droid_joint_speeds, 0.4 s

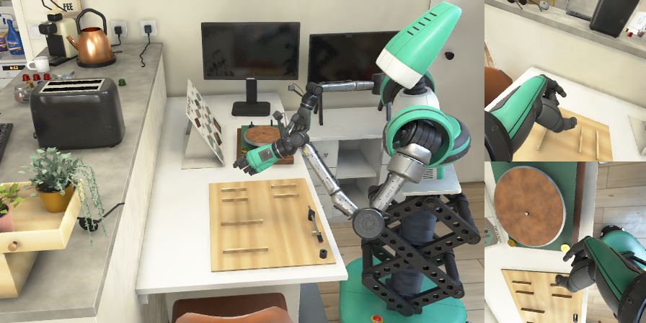R joints 34 72 -28 116 82 -67 146, 509 -238 140, 45 79 -42, -6 -44 -89, 20, tips 15 23 124, 15 71 126, 7 43 75, -10 40 66, -22 39 59. L joints 34 31 -14 121 13 -80 92, 607 208 243, 58 -49 -65, -65 -76 0, 32, tips 15 -15 125, 15 -79 125, 6 -44 74, -10 -40 66, -22 -39 60. Torso joints 205. Base. Camera 309 1565 1034, 19 -85 -49, -98 -21 -2

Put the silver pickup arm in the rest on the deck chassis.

[0.26, -0.46, -0.39, 0.39, -0.91, -0.33, 0.19, 0.76, 0.000, 0.000, 0.000, 0.000, 0.000, 0.000, 0.000, 0.000, 0.000, 0.000, 0.000, 0.000, 0.000, 0.000, 0.000, 0.00, 0.00, 0.00, 0.00, 0.00, 0.00, 0.00, 0.67, 0.000, 0.000, 0.000, 0.000, 0.000, 0.000, 0.000, 0.000, 0.000, 0.000, 0.000, 0.000, 0.000, 0.000, 0.000, 0.000, 0.000, 0.000, 0.000]
